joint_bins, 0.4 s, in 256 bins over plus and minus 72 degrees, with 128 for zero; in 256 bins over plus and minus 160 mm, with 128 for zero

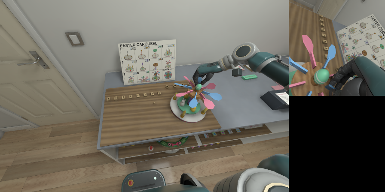R joints 81 81 -82 90 117 -65 -53, 501 -380 194, -1 0 -100, 58 82 0, 1, tips 15 38 125, 24 55 126, 6 54 126, -10 40 66, -22 39 59. Torso joints 755. Base. Camera 127 -17 620, 61 -9 -79, -15 -99 0

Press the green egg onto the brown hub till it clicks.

128 128 128 128 128 128 128 0 129 135 125 127 129 127 128 128 127 128 128 125 129 128 126 128 128 128 128
